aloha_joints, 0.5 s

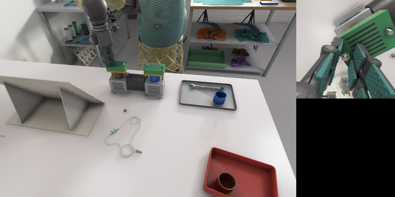R joints 132 38 51 101 121 76 101, 741 -186 175, 1 0 -100, 79 61 1, 21. Torso joints 433. Base. Camera 1402 114 603, -69 -13 -71, -13 99 -5
[2.310, 0.655, 0.896, 1.763, 2.104, 1.322, 1.761, 0.19, 0.433, 0.000, 0.000, 0.000]

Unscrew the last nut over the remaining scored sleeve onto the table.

[2.310, 0.655, 0.895, 1.765, 2.103, 1.320, 1.763, 0.00, 0.433, 0.000, 0.000, 0.000]
